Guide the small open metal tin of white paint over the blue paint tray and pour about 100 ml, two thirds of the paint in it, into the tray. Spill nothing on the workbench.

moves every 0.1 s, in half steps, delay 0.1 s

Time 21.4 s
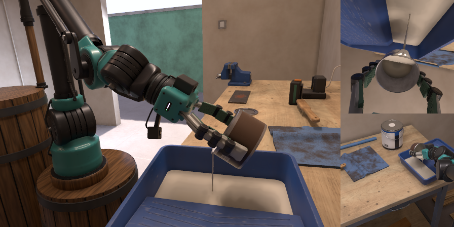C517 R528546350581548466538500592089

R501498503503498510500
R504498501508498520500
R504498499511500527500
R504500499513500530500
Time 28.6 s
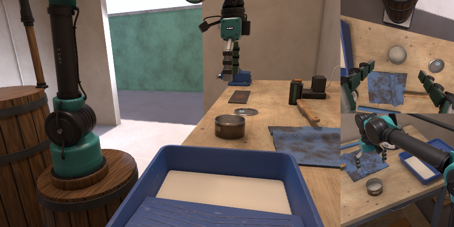C517 R543532429500600500538500592116

hold
hold
hold
hold
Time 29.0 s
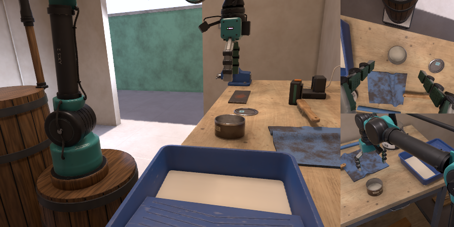C517 R543532429500600500538500592116

hold
hold
hold
hold
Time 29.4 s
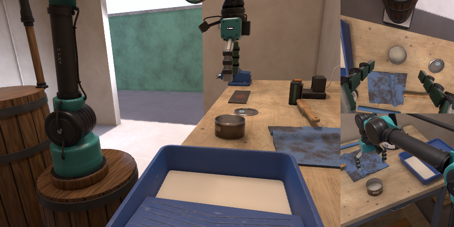C517 R543532429500600500538500592116

hold
hold
hold
hold
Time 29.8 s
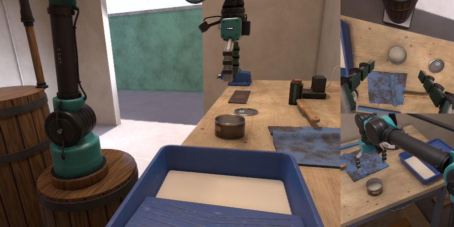C517 R543532429500600500538500592116

done
